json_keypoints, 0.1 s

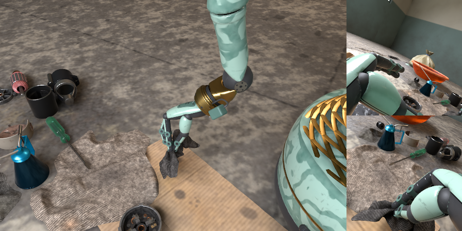R 394 -171 100, 25 33 -91, 76 -65 -3, 0, tips 9 36 104, 18 41 105, 6 48 105. L 283 89 153, 35 -92 -17, -92 -30 -25, 81, tips 13 10 103, 18 -89 104, 3 -89 105. Camera 470 234 563, -14 -73 -67, -98 20 -1
{"right": {"points": [362.9, -211.0, 208.5, 385.9, -164.4, 99.8, 401.1, -177.4, 99.3], "thumb": [9.5, 35.8, 104.2], "index": [18.3, 41.0, 105.1], "middle": [6.4, 47.8, 104.9]}, "left": {"points": [241.2, 199.3, 173.6, 236.9, 73.5, 140.5, 329.5, 104.1, 165.4], "thumb": [12.7, 10.3, 103.3], "index": [17.8, -89.0, 104.3], "middle": [3.4, -89.5, 105.3]}}

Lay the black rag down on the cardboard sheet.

{"right": {"points": [405.5, -233.7, 209.2, 432.4, -189.5, 100.5, 447.1, -203.0, 100.4], "thumb": [16.5, 64.9, 88.2], "index": [15.3, 21.0, 94.1], "middle": [4.4, 36.8, 99.9]}, "left": {"points": [241.1, 199.3, 173.6, 236.9, 73.6, 140.3, 329.4, 104.1, 165.3]}}
